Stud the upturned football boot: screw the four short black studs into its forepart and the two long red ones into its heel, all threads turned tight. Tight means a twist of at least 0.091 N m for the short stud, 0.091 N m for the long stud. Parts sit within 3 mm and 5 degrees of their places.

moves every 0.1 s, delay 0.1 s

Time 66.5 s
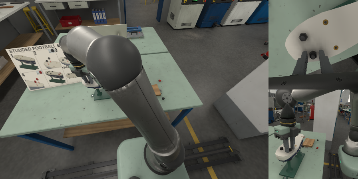C552 R432616353500600500600500499025e491532289

R501500500500445500500
R500500500500446500500
R500500500500446500500
R500500501500445500500
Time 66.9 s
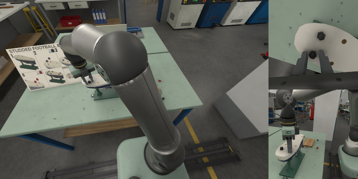C552 R432616353500600500568500573025e494531293

R500500500500445500500
R500500500500445500500
R500500500500446500500
R500500500500446500500e504500504
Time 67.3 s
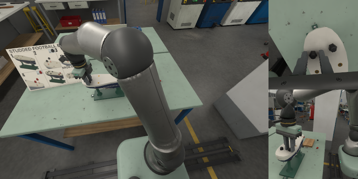C552 R432616353500600500491500600025e497531296

R500500500500445500500
R499500499500445500500
R500500500500446500500
R500500500500446500500
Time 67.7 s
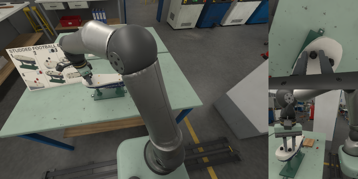C552 R432616353500600500420500560025e499531298

R500500500500445500500
R500500500500445500500
R500500500500445500500
R500500500500447500500
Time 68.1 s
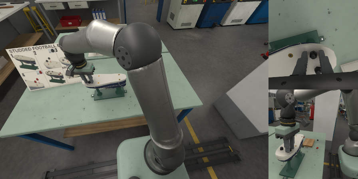C552 R432616353500600500402500481025e502531302

R500500500500455500500e503501504
R500500500500465500500
R500500500500480500500
hold
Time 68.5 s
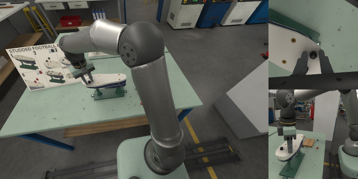C552 R432616353500600500431500428025e503532304

hold
hold
R500500500500500500475
hold
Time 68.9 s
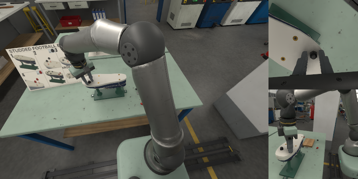C552 R432616353500600500433500426020e504532304

hold
hold
R500500500500505500500
R500500500500516500500
